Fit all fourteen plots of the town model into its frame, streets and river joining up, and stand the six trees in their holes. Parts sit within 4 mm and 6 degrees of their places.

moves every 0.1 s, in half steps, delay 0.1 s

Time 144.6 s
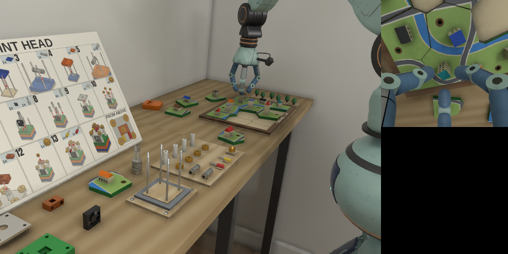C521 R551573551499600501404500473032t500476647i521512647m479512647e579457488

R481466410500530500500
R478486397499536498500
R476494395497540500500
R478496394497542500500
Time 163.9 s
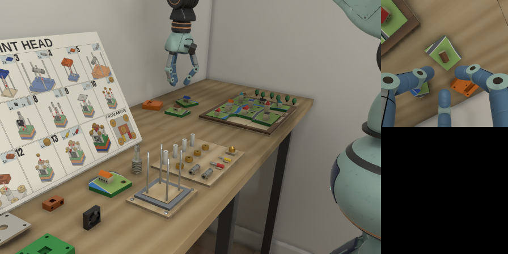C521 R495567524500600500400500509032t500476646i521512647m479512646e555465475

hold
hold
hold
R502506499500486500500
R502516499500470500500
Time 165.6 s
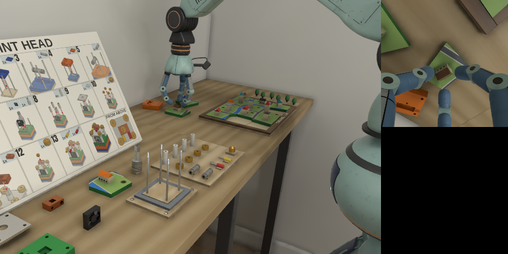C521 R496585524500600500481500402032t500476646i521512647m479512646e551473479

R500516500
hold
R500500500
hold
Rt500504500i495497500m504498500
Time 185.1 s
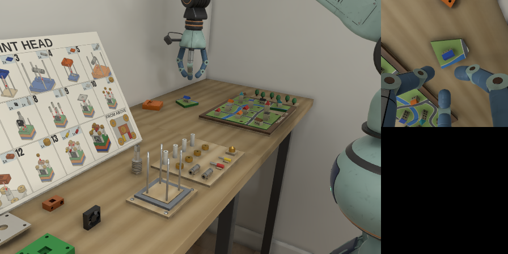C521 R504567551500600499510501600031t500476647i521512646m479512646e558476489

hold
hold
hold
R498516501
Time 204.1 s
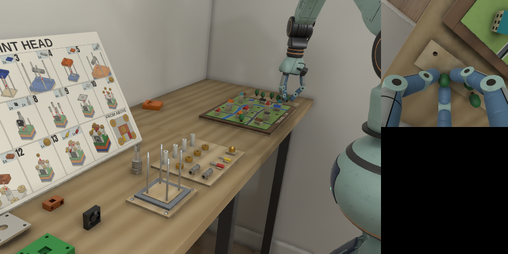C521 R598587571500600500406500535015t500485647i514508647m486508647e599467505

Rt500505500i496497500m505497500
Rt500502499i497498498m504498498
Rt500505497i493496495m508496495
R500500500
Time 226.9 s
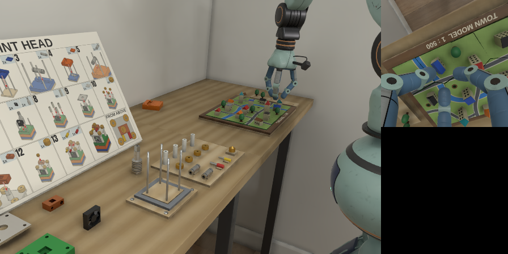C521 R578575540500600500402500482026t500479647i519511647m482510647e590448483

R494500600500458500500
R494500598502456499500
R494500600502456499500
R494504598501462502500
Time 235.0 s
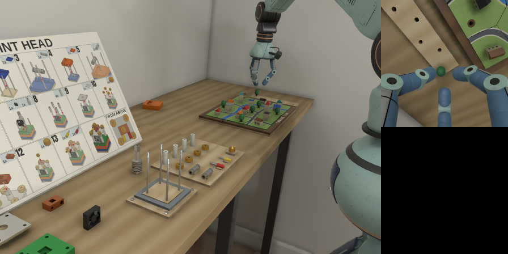C521 R572578584500600500400500509026t500479647i518510647m482511646e588477508

R499514506
hold
R499500498503500500500
hold
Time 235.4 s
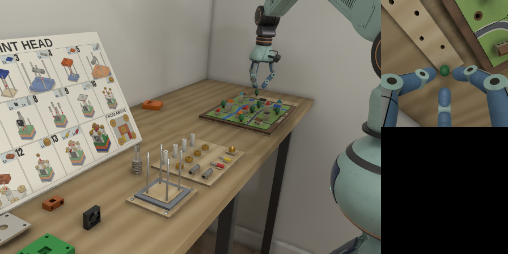C521 R572580585500600500400500509026t500479647i518510647m482511646e588479509

hold
R500516500
R500532500
R500534500
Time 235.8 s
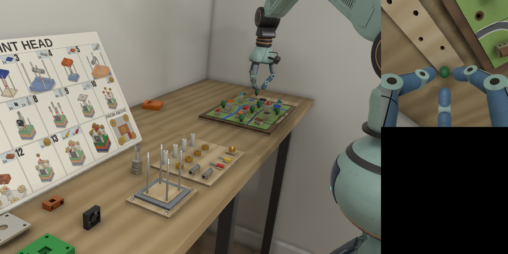C521 R572584585500600500400500509026t500479647i518510647m482511646e588480510

R500526500
R500514500
hold
hold
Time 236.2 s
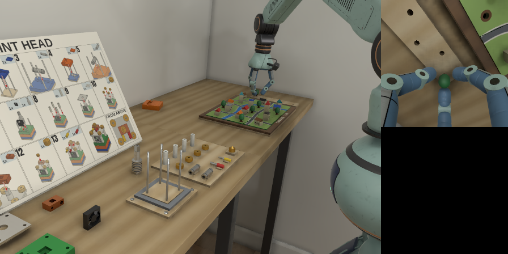C521 R572587585500600500400500509026t500479647i518510647m482511646e588482511

Rt500505500i496497500m504498500
hold
Rt500505500i495497500m504498500
Rt500505500i495497500m504498500
Rt500505500i495498500m504498500
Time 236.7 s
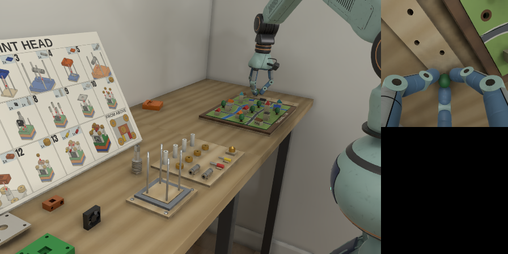C521 R572587585500600500400500509016t500484647i514508647m486509646e588482511

Rt500505500i495497500m504497500
Rt500502499i496498498m503498499
Rt500505497i492495495m507495496
R500500500
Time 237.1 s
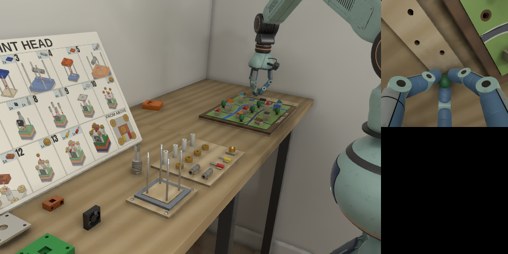C521 R572587585500600500400500509012t500486647i512507648m487508647e588482511

R500488500t500506497m507496496
R500474500i493497496
R501458494
R498446481500504500500
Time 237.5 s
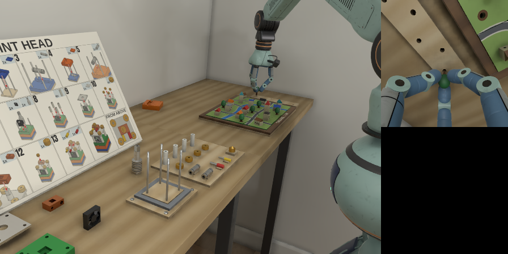C521 R572583585500600500400500509011t500486647i511506647m487507647e588481510

R495454447499508498500
R493472415499510498500
R494492407500510500500
R493508415498508501500
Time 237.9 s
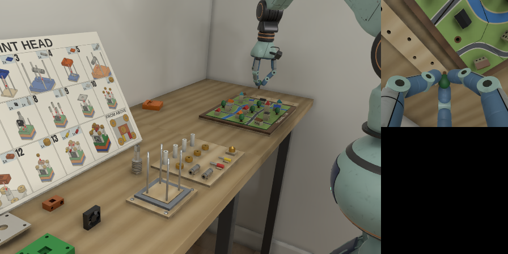C521 R570575572500600501401500515011t500486647i511507647m487507647e587468502

R495522450
R498528481
R500520497
Ri494496497
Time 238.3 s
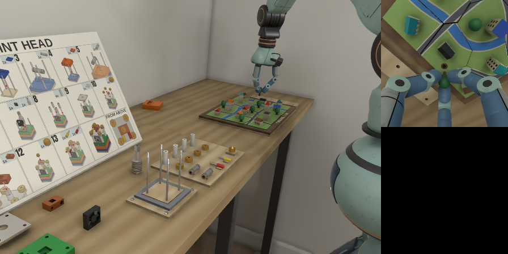C521 R570579562500600500402500518011t500486647i511507647m487507647e586462497

hold
hold
hold
R500504500
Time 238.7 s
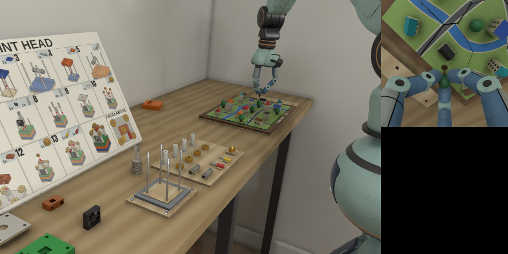C521 R570580562500600500402500518011t500486647i512506647m487507647e586462497

R500510500
R498512501
R498510501
R500510500
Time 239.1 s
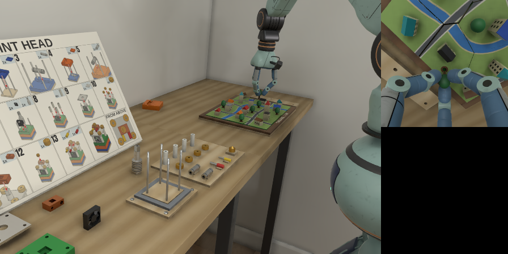C521 R569582563500600500402500518011t500486647i512506647m487507647e586464498

R500512500
R500510500
R500510500
R500510500
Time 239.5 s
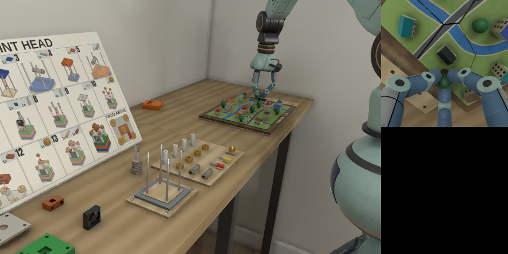C521 R569584563500600500402500518011t500486647i512506647m487507647e585465499

R500508500
R500508500
R500508500
hold
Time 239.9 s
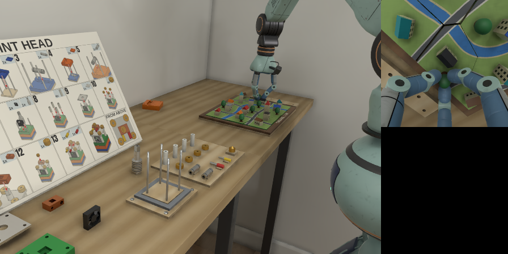C521 R569586563500600500402500518011t500487647i512506647m488507646e585466499

R500500500
hold
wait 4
Rt500504498i495497498m505497497
Rt500501499i498499499m502499499
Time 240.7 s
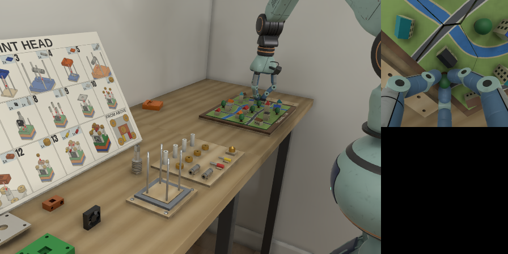C521 R569586562500600500402500518012t500487647i512506647m488508646e585466499

Rt500499500i501501500m499500500
Rt500497500i503502500m497502500
Rt500495500i504503500m496503500
Rt500493500i506504500m494503500
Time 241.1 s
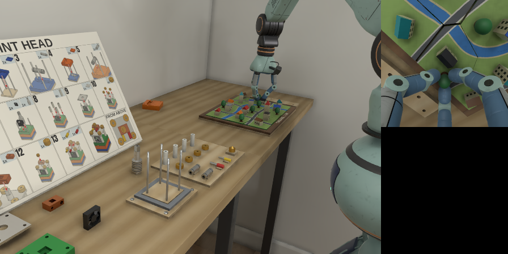C521 R570586562500600500402500518018t500483647i514508647m485509646e585466499

Rt500495500i504503500m497501500
Rt500498500
hold
hold
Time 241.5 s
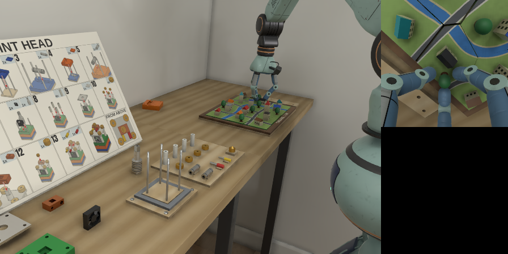C521 R569586562500600500402500518026t500479647i518511647m482510646e585466499

hold
R500476500
R500448500500498500500
R502420499500492500500
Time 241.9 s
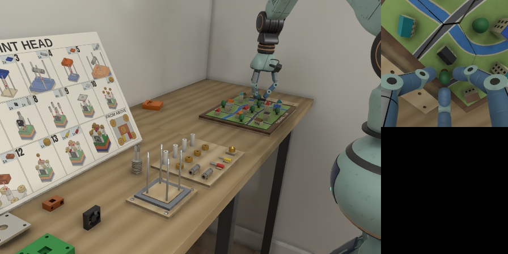C521 R569582563500600500402500517026t500479647i518511647m482510646e585465499

R500402500500480500500
R500408500500456500500
R500422497500434500500
R505434491500422500500
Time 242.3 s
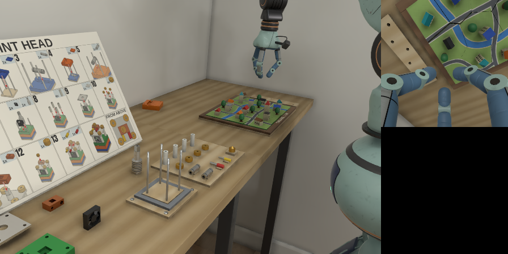C521 R570561562500600500401500486026t500479647i518511647m482510646e588454490

R510442481500418500500
R519462466500424500500
R524482454500432500500
R523494458500450500500
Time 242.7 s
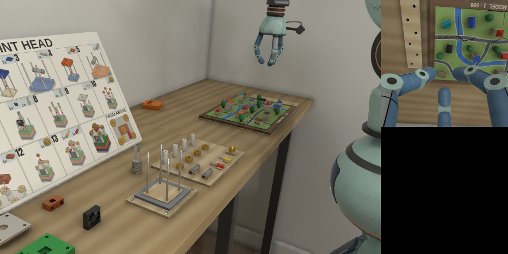C521 R573552555500600501425500434026t500479647i518511647m482510646e591446481

R517498468499468498500
R509500482499484498500
hold
hold
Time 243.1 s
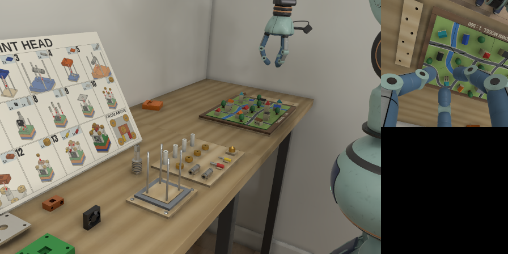C521 R576552551500600500436500423026t500479647i518511647m482510646e592444478

hold
hold
hold
hold
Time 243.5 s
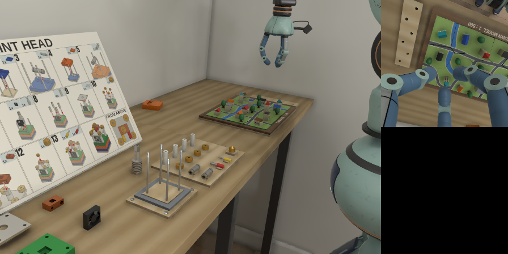C521 R576552551500600500436500423026t500479647i518511647m482510646e592444478

hold
hold
hold
